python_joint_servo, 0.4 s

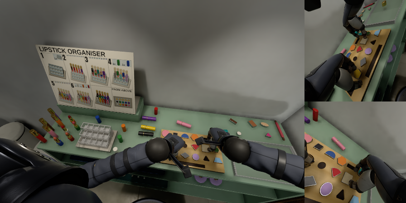R joints 68 39 -103 116 24 -65 84, 473 -90 43, 0 1 -100, 98 22 0, 17, tips 15 25 124, 15 69 125, 6 43 72, -10 41 64, -21 39 58. L joints 4 19 -46 126 -2 -82 32, 374 39 30, -1 0 -100, -94 33 1, 24, tips 15 -20 124, 15 -74 125, 6 -44 74, -10 -40 66, -22 -39 59. Torso joints 753. Base. Camera 121 32 642, 60 27 -75, 41 -91 0
right.servo_j([1.193, 0.685, -1.796, 2.018, 0.424, -1.136, 1.458])
right.gripper.move(0.017)
right.move_thumb(0.015, 0.025, 0.124)
right.move_index(0.015, 0.069, 0.125)
right.move_middle(0.006, 0.043, 0.072)
right.move_ring(-0.010, 0.041, 0.064)
right.move_little(-0.021, 0.039, 0.058)
left.servo_j([0.066, 0.335, -0.795, 2.198, -0.039, -1.438, 0.556])
left.gripper.move(0.024)
left.move_thumb(0.015, -0.020, 0.124)
left.move_index(0.015, -0.074, 0.125)
left.move_middle(0.006, -0.044, 0.074)
left.move_ring(-0.010, -0.040, 0.066)
left.move_little(-0.022, -0.039, 0.059)
torso.move(0.753)
base.move(0.000, 0.000, 0.000)

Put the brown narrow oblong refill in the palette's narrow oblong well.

right.servo_j([1.234, 0.656, -1.735, 1.773, 0.549, -1.124, 1.481])
right.gripper.move(0.016)
right.move_thumb(0.015, 0.025, 0.125)
right.move_index(0.015, 0.069, 0.126)
right.move_middle(0.006, 0.043, 0.073)
right.move_ring(-0.010, 0.040, 0.065)
right.move_little(-0.021, 0.039, 0.060)
left.servo_j([0.065, 0.335, -0.795, 2.196, -0.039, -1.438, 0.556])
left.move_thumb(0.016, -0.020, 0.124)
left.move_little(-0.021, -0.039, 0.059)
